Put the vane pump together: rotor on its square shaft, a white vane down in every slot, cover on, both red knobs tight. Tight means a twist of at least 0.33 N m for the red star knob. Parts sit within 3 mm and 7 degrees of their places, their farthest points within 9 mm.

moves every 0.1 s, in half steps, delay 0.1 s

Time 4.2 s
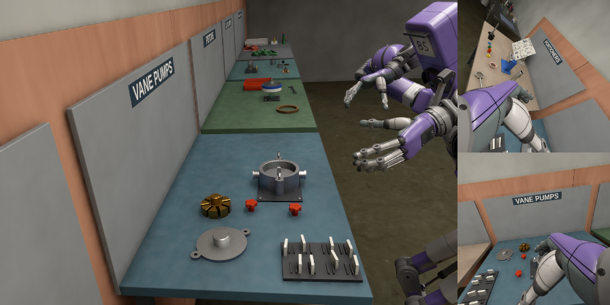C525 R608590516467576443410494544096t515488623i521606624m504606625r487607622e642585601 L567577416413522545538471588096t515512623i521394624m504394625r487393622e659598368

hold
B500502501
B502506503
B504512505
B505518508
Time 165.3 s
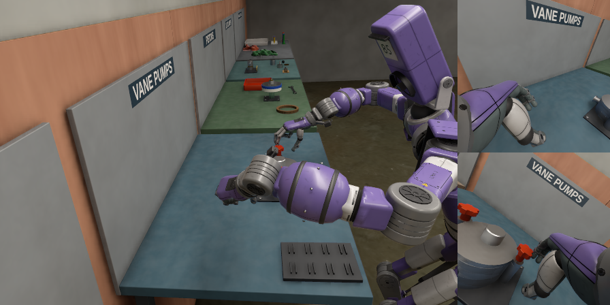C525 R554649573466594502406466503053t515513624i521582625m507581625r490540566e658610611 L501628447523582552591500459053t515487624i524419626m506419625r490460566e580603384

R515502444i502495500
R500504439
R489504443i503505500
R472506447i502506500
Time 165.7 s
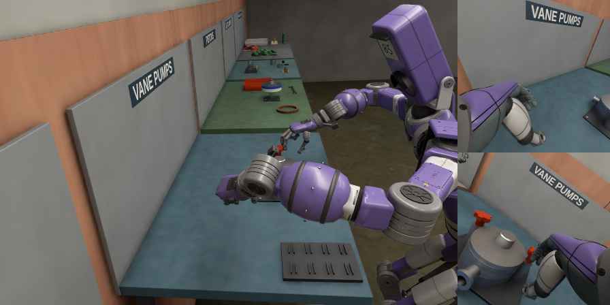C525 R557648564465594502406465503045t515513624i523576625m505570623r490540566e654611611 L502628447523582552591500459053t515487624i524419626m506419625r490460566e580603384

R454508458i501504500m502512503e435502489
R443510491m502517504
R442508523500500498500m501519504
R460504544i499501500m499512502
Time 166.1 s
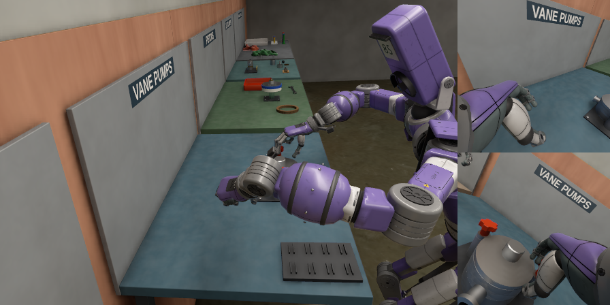C525 R547649560466594501406466502053t515513624i524580625m508584626r490540566e644611609 L501628446523582552591500459053t515487624i524419626m506419625r490460566e580603383

R478500545m498504500
R489500529m499495499
R494500509m500493499
hold
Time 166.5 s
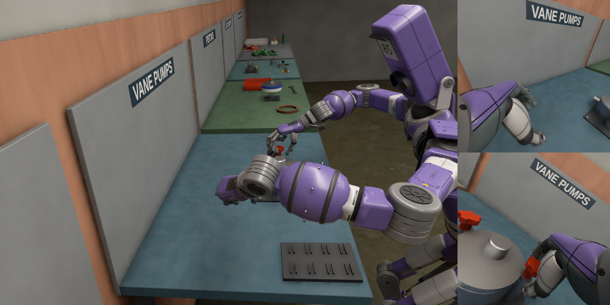C525 R544649566466594501406466502053t515513624i523580625m507583625r490540566e645611610 L501628446523582552591500459053t515487624i524419626m506419625r490460566e580603384

Rm500497500
hold
hold
R504498499
R510498502
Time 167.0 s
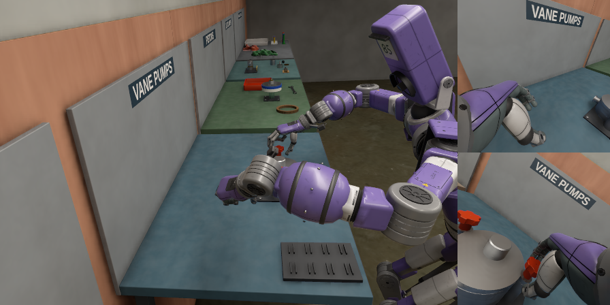C525 R544649566466594501406466502052t515513624i523580625m507580625r490540566e646611610 L501628446523582552591500459053t515487624i524419626m506419625r490460566e580603384

R509498518
R508500536
R522500542i500498500
R538500530
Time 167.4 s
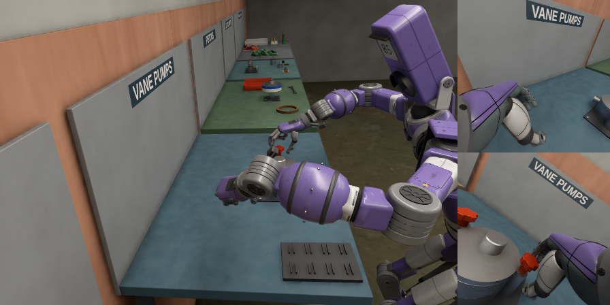C525 R547649572466594501406466502053t515513624i524583625m507580625r490540566e651610611 L501628446523582552591500459053t515487624i524419626m506419625r490460566e580603384

R550500506i500496500
R549500484i500495500
R535500461i501494500
R517502446498496500500i502495500
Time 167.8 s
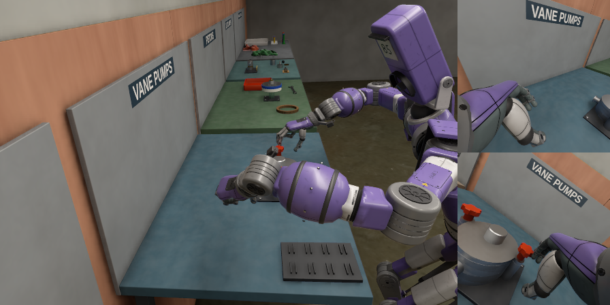C525 R556648572466594502406465504051t515513624i520578625m507580625r490540566e659610612 L501628447523582552591500459053t515487624i524419626m506419625r490460566e580603384

R504504436i504499500
R493504442i503505501
R476506447i503505501m501505501e444502493
R458508459i501503500m502510502
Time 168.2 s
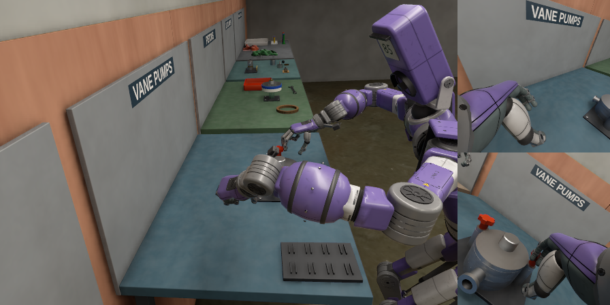C525 R556648561465594500406465502046t515513624i524578626m506570623r490540566e652611611 L502628446523582552591500459053t515487624i524419626m506419625r490460566e580603384

R443508487i500502500m501514503
R443508515i499501500m500515504
R460504536m499511502 L500500502
R478500545
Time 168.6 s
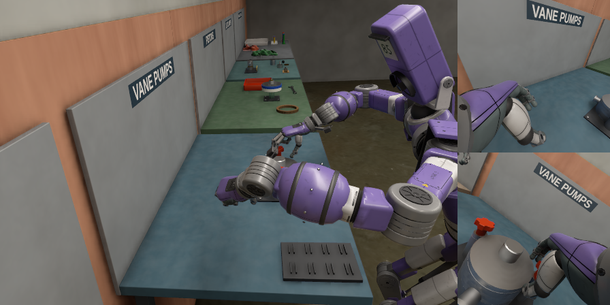C525 R546649561466594500406466502054t515513624i524580626m507585626r490540566e644611609 L501628446523582552591500459053t515487624i524419626m506419625r490460566e580603384

R492498547m500497499
R500500547m500494499
R517500543m500494499
R533502536
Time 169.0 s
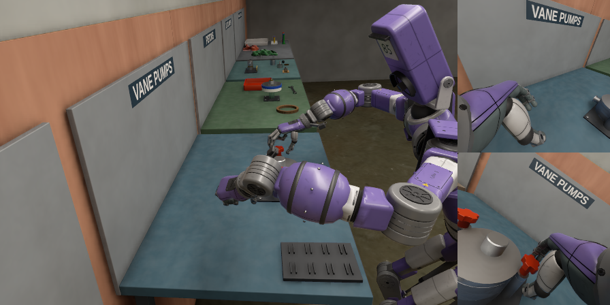C525 R546649571466594500406466502054t515513624i524583626m507582625r490540566e650610611 L501628446523582552591500459053t515487624i524419626m506419625r490460566e580603384

R546500516
R552500492i499495499
R542500468i500494499
R524500449i501494499
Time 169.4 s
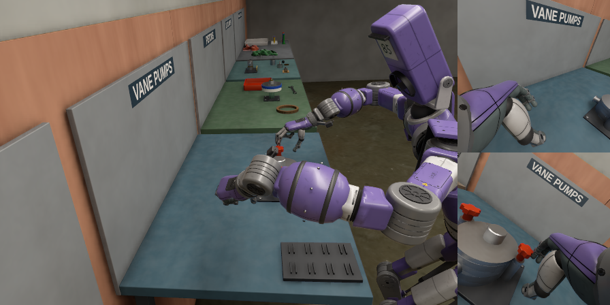C525 R555649573466594501406466503052t515513624i521580625m507581625r490540566e659610612 L501628447523582552591500459053t515487624i524419626m506419625r490460566e580603384

R510502439500496500500i503497500
R497502441i503504501
R483504444i503505501e448502494
R466506450i501504501m502508502
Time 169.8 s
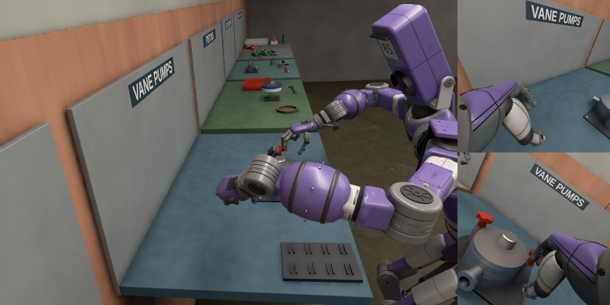C525 R556648562465594501407465503045t515513624i524578625m505570622r490540566e653611611 L502628446523582552591500459053t515487624i524419626m506419625r490460566e580603384

R449508476m502513503
R443508503m501516504
R453504529m500514503
R471502544
